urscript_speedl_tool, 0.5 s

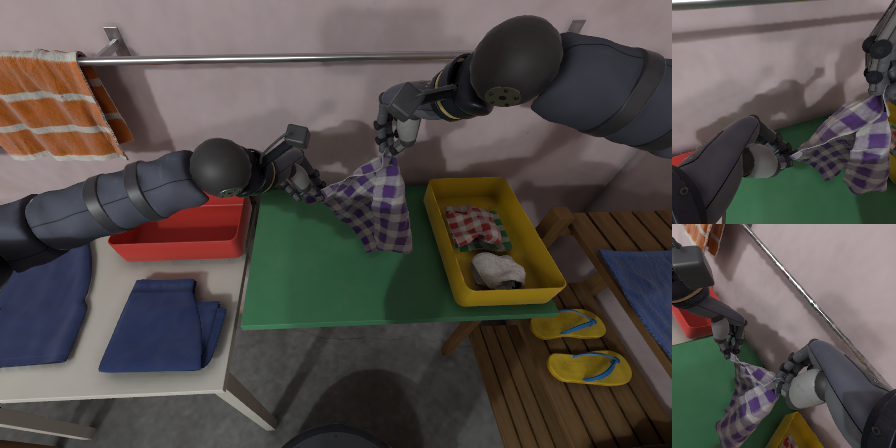R 86 297 403, -7 99 14, -47 -16 87, 0, tips 17 44 121, 20 57 125, 4 57 125, -12 52 122, -27 55 109. L -32 406 414, 53 84 4, 3 2 -100, 0, tips 14 -43 125, 24 -51 126, 4 -51 125, -13 -47 121, -27 -49 110. Base. Head 0 50. Camera 1418, 0 77 64, 100 0 0

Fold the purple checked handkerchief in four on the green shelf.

speedl(in_tool([-0.011, 0.001, 0.015, -0.04, 0.04, -0.28]), a=5) # right
rq_move(255) # right
set_thumb([0.000, 0.000, 0.000]) # right
set_index([0.000, 0.000, 0.000]) # right
set_middle([0.000, 0.000, 0.000]) # right
set_ring([0.000, 0.000, 0.000]) # right
set_little([0.000, 0.000, 0.000]) # right
speedl(in_tool([-0.002, 0.007, -0.085, 0.02, -0.43, 0.08]), a=5) # left
rq_move(255) # left
set_thumb([0.000, 0.000, 0.000]) # left
set_index([0.000, 0.000, 0.000]) # left
set_middle([0.000, 0.000, 0.000]) # left
set_ring([0.000, 0.000, 0.000]) # left
set_little([0.000, 0.000, 0.000]) # left
set_base([0.000, 0.000, 0.000])
set_head([0.00, 0.00])
